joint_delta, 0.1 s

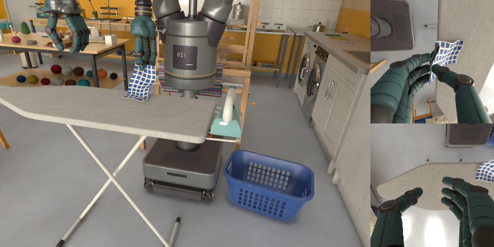R joints 32 23 9 109 -32 44 -92, 561 -484 1101, 0 1 -100, 0 100 1, 60, tips 0 -45 232, 37 42 235, 0 43 235, -37 43 235. L joints -23 51 21 126 -78 40 -67, 442 -158 1006, 17 0 -99, 99 0 17, 0, tips 0 12 229, 37 -13 235, 0 -16 232, -37 -13 235. Torso joints 241. Camera 1642 345 1340, -87 -19 -46, -23 97 3

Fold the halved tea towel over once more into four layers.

R500500500500500500500501t500500500i500500500m500500500r500500500 L504499506500513501489500t500490495i500500500m500514494r500500500
